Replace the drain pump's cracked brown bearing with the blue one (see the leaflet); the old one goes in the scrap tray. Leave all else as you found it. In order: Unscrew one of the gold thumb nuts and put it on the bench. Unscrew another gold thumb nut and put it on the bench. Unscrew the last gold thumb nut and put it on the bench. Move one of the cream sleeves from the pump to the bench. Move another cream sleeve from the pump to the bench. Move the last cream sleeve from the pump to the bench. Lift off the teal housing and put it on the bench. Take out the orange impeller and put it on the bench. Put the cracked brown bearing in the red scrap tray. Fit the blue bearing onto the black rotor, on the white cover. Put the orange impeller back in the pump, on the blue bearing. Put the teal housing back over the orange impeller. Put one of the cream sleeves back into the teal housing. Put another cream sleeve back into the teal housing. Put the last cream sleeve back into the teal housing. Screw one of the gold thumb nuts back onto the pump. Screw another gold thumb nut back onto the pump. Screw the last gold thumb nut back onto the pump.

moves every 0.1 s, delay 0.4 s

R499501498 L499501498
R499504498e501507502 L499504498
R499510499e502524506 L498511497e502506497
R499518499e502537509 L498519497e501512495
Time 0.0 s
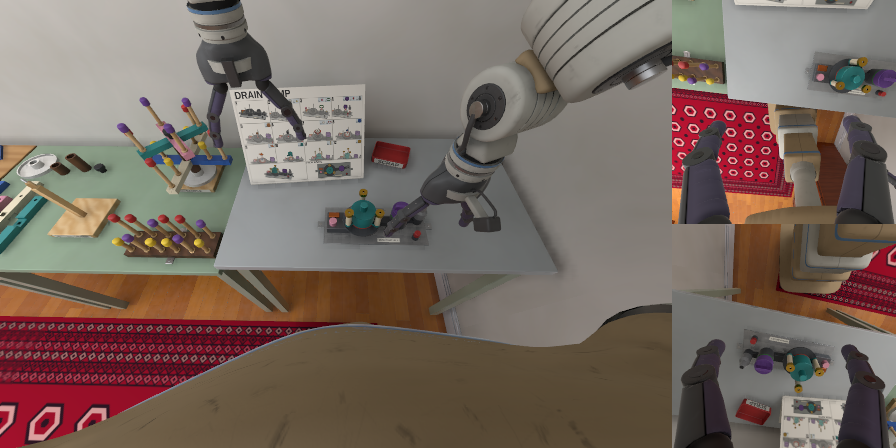C558 R542591306500600499401500485126t500426646i500574647e593505306 L465566338500600500599500515126t500575646i500426647e442493281

R499525499e500539508 L498525498e501517496
R499527499e499531505 L499527498e501519498
R499524498e499522501 L499524498e501518498
R499518498e500516499 L499518498e502517497
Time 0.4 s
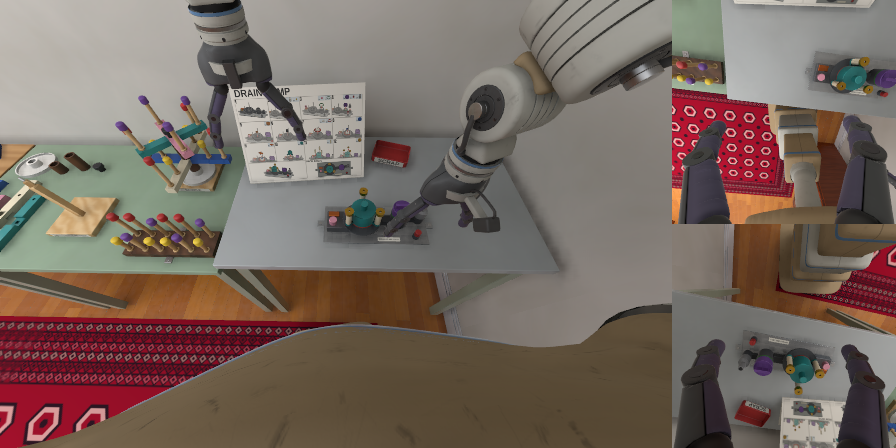C558 R542591305500600499401500485126t500426646i500574647e594512309 L465567338500600500599500515126t500575646i500426647e442492280

R499512498e501511497 L499512497e503514496
hold
hold
hold
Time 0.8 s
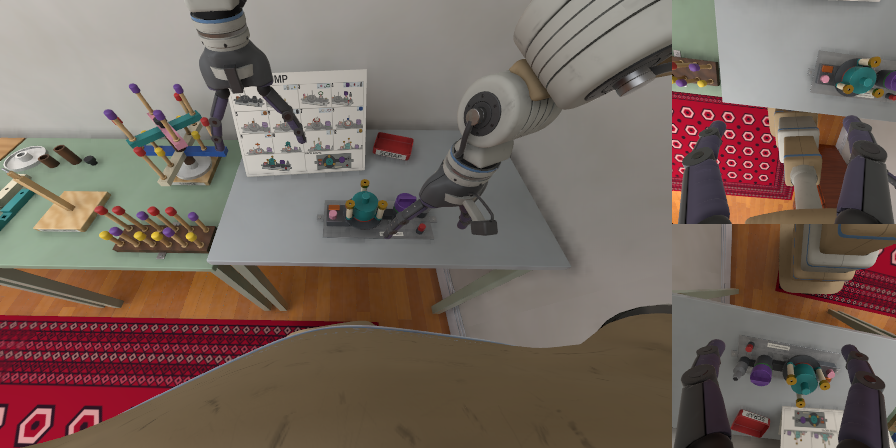C558 R542592305500600499401500485126t500426646i500574647e593515310 L465568337500600500599500515126t500575646i500426647e442491279

hold
hold
B500498502
B500493510
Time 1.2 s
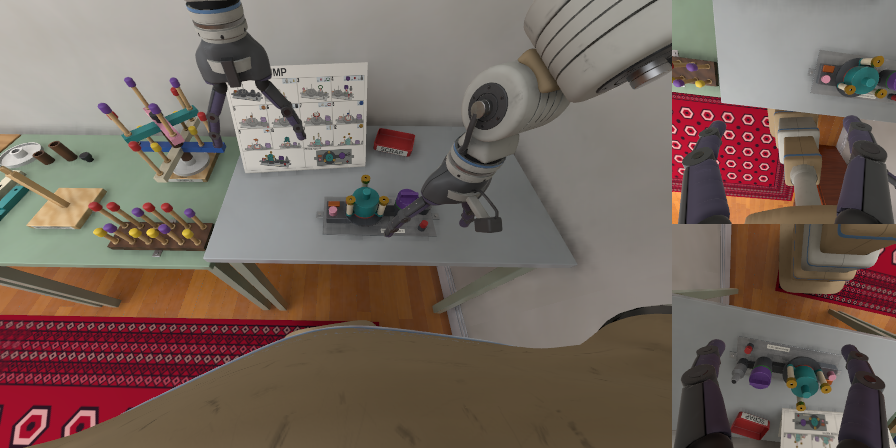C558 R542591305500600499401500485126t500426646i500574647e594514310 L465566337500600500599500515126t500575646i500426647e443490278

B500485522
B501477534
B501469546
B502464555
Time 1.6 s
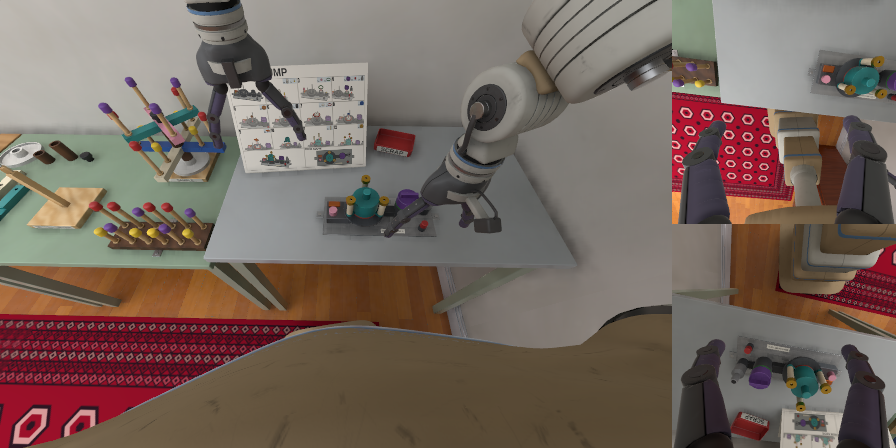C558 R543591305500600499401500485126t500426646i500574647e594514310 L466566337500600500599500515126t500575646i500426647e443490278

B502458563
B503453570
B503450575
B503448578
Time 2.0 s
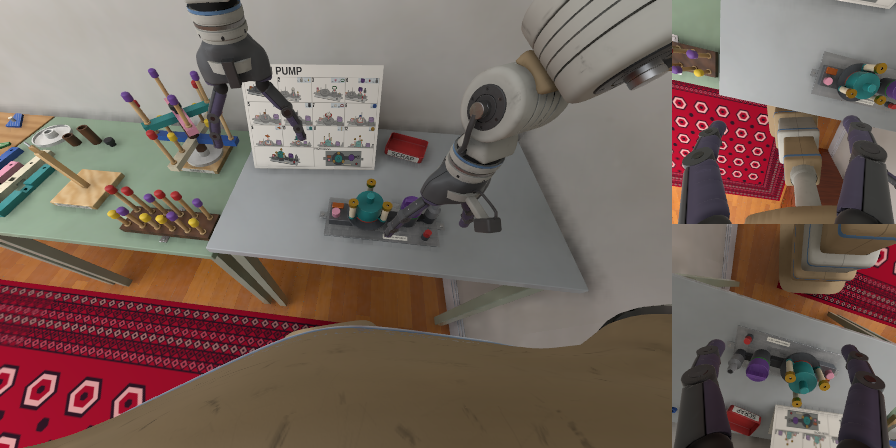C558 R543591305500600499401500485126t500426646i500574647e594514310 L465566337500600500599500515126t500575646i500426647e443490278

B503449576
B504449576
B503452572
B503456567
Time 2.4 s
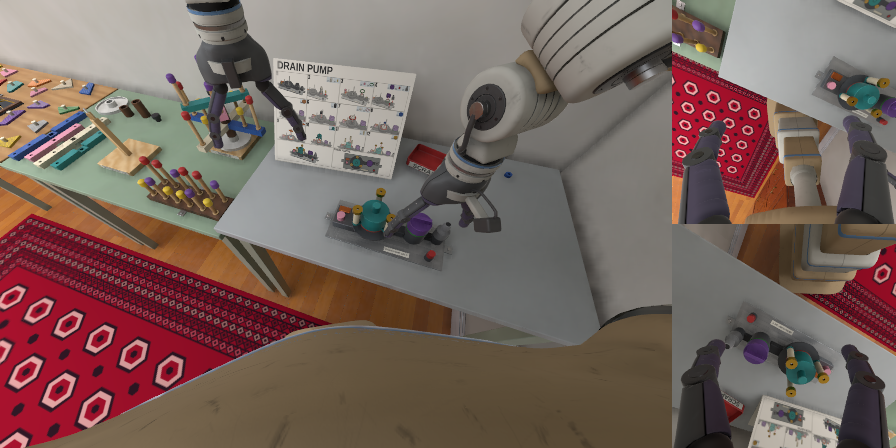C558 R542591305500600499401500485126t500426646i500574647e593514310 L465566337500600500599500515126t500575646i500426647e442491278

B503461559
B503467551
B501474540
B500483526
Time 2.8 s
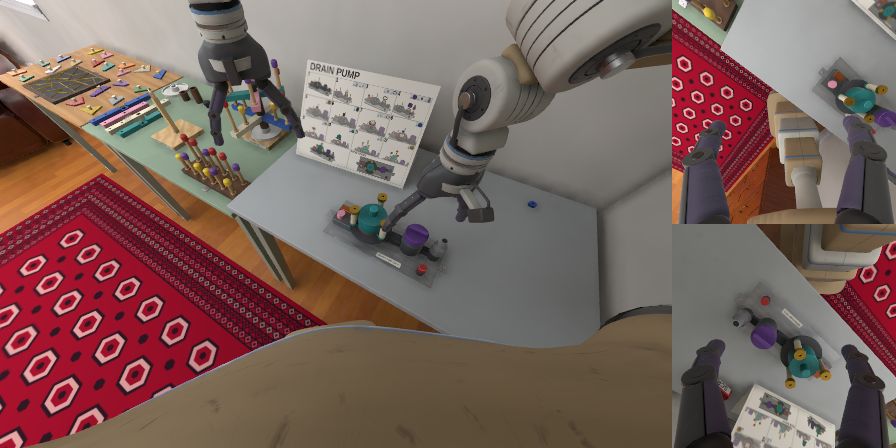C557 R540591312499600500401499485126t500426646i500574647e586514319 L462566344499600500599501514126t500575646i500426647e438494290

B499490513
hold
hold
hold
